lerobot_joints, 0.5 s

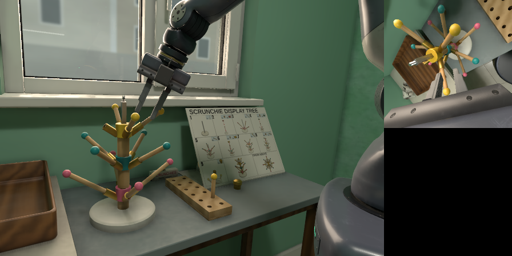R joints 2 28 93 18 39 -141, 558 28 288, 37 18 -91, -72 -56 -40, 27. Torso joints 528. Camera 178 498 357, 47 -87 -17, -87 -48 5
{"j1.pos": 1.9, "j2.pos": 27.6, "j3.pos": 93.3, "j4.pos": 18.1, "j5.pos": 38.8, "j6.pos": -141.1, "grip.pos": 24, "t1.pos": 528.2}

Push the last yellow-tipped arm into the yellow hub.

{"j1.pos": 21.2, "j2.pos": 31.9, "j3.pos": 96.8, "j4.pos": 30.2, "j5.pos": 57.0, "j6.pos": -156.7, "grip.pos": 24, "t1.pos": 528.2}
